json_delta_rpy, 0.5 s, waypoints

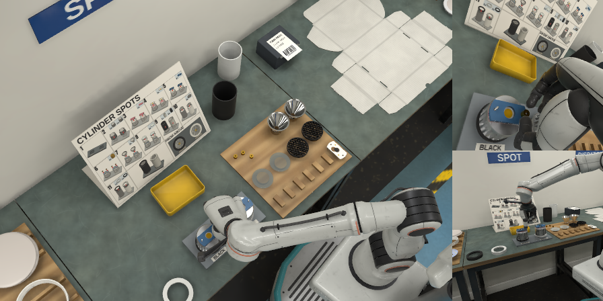R 499 297 90, -2 -1 -100, 89 -46 -1, 8, tips 24 46 155, 25 88 157, 9 62 105, -14 57 94, -31 55 84. Base. Camera 214 678 1566, 26 -36 -89, -76 -65 4

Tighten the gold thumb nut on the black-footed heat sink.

{"arm": {"position": {"x": 1.3, "y": 0.7, "z": 1.2}, "rotation": {"roll": 0.6, "pitch": -0.7, "yaw": 41.3}, "grip": 0.05, "thumb": {"thumb_x": 0.1, "thumb_y": 0.1, "thumb_z": 0.0}, "index": {"index_x": -0.1, "index_y": -0.5, "index_z": -0.1}, "middle": {"middle_x": -0.1, "middle_y": 0.2, "middle_z": 0.3}, "ring": {"ring_x": 0.0, "ring_y": -0.1, "ring_z": 0.0}, "little": {"little_x": 0.8, "little_y": 0.1, "little_z": -0.3}}, "base": {"forward": 0.0, "left": 0.1, "turn_left": 0.0}}
